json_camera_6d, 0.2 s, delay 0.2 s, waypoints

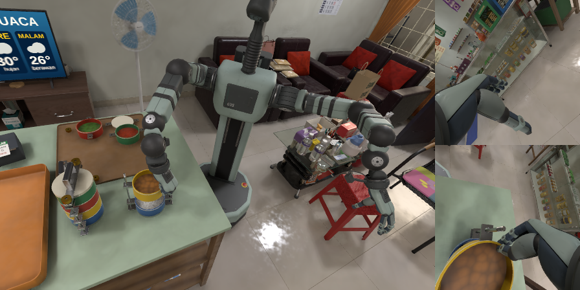R -191 155 778, -47 54 70, 76 65 0, 0, tips 14 31 104, 20 40 105, 6 43 104, -8 36 47. L 490 240 720, -14 76 63, -44 -62 65, 81, tips 13 10 103, 18 -89 104, 3 -89 105, -11 -90 102. Base. Camera 810, 15 -73 -67
{"right": {"position": [-0.191, 0.155, 0.778], "rotation": [0.457, -0.525, 0.718, 0.756, 0.654, -0.002], "gripper": 0.000, "thumb": [0.014, 0.031, 0.104], "index": [0.020, 0.040, 0.105], "middle": [0.006, 0.043, 0.104], "ring": [-0.008, 0.036, 0.047]}, "left": {"position": [0.490, 0.240, 0.720], "rotation": [-0.888, 0.190, -0.420, -0.440, -0.620, 0.650], "gripper": 0.081, "thumb": [0.013, 0.010, 0.103], "index": [0.018, -0.089, 0.104], "middle": [0.003, -0.089, 0.105], "ring": [-0.011, -0.090, 0.102]}, "base": [0.000, 0.000, 0.000]}

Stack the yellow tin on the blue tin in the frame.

{"right": {"position": [-0.195, 0.176, 0.799], "rotation": [0.453, -0.507, 0.733, 0.749, 0.663, -0.004], "gripper": 0.000, "thumb": [0.022, 0.057, 0.092], "index": [0.015, 0.025, 0.096], "middle": [0.005, 0.036, 0.100], "ring": [-0.008, 0.036, 0.047]}, "left": {"position": [0.490, 0.240, 0.721], "rotation": [-0.888, 0.190, -0.420, -0.440, -0.619, 0.650], "gripper": 0.081, "thumb": [0.013, 0.010, 0.103], "index": [0.018, -0.089, 0.104], "middle": [0.003, -0.089, 0.105], "ring": [-0.011, -0.090, 0.102]}, "base": [0.000, 0.000, 0.000]}
